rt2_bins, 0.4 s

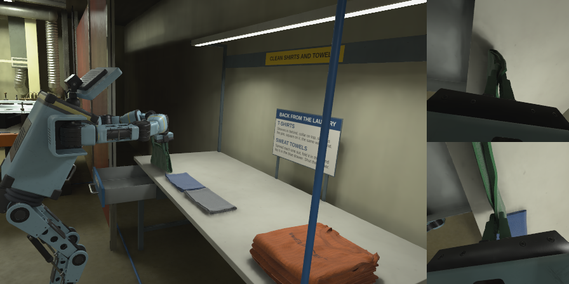R 650 -15 950, 14 -1 -99, 99 -10 14, 7. L 671 200 951, 15 -1 -99, 98 -10 15, 8. Base. Camera -191 -1680 1404, 58 79 -20, 81 -58 6

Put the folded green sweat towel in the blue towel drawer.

0 96 147 137 129 136 124 245 98 147 137 128 136 125 238 128 128 128
